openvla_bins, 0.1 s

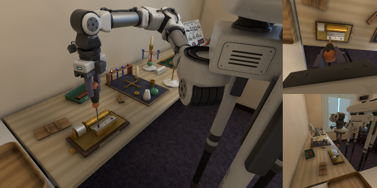R -167 -13 590, -4 85 53, 35 -48 80, 31. Base. Camera 1348, 5 -84 -54

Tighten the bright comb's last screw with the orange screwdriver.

128 128 128 126 165 152 0 128 128 128
